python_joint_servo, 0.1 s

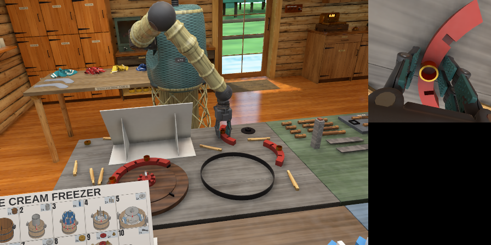R joints 109 -12 44 112 -88 -38 112, 469 192 26, 0 0 -100, -3 100 0, 44. Torso joints 746. Base. Camera 1705 -115 696, -90 7 -43, 10 99 -5
arm.servo_j([1.903, -0.203, 0.768, 1.951, -1.530, -0.657, 1.960])
arm.gripper.move(0.044)
torso.move(0.746)
base.move(0.000, 0.000, 0.000)

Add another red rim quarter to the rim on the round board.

arm.servo_j([1.903, -0.202, 0.769, 1.952, -1.529, -0.657, 1.959])
arm.gripper.move(0.024)
